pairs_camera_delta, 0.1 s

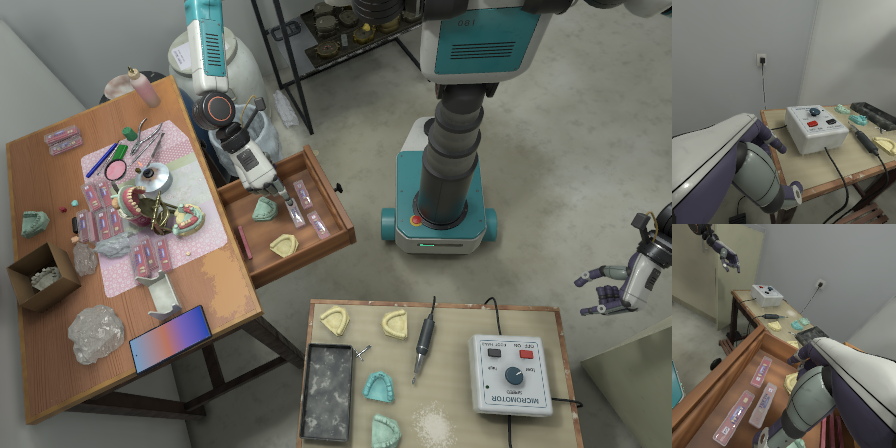R -129 -93 966, 34 32 89, 41 80 -44, 64, tips 15 -10 122, 16 103 119, 6 35 86, -8 30 74, -18 31 66. L 508 149 843, -60 32 73, 7 -89 45, 25, tips 15 -18 122, 15 -78 123, 7 -37 87, -9 -32 78, -18 -32 70. Camera 1573, -12 -45 -88

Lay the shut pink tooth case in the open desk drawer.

R: position x=-9 y=-26 z=-23 rotation rx=+0.1 ry=+0.2 rz=-0.2 grip=+1 thumb thumb_x=+0 thumb_y=+0 thumb_z=+0 index index_x=+0 index_y=+0 index_z=+1 middle middle_x=+0 middle_y=+0 middle_z=+0 ring ring_x=+0 ring_y=+1 ring_z=+3 little little_x=+0 little_y=+1 little_z=+2 | L: position x=+0 y=+0 z=+0 rotation rx=-0.1 ry=+0.0 rz=-0.1 thumb thumb_x=+0 thumb_y=+0 thumb_z=+0 index index_x=+0 index_y=+0 index_z=+0 middle middle_x=+0 middle_y=+0 middle_z=+0 ring ring_x=+0 ring_y=+0 ring_z=+0 little little_x=+0 little_y=+0 little_z=+1
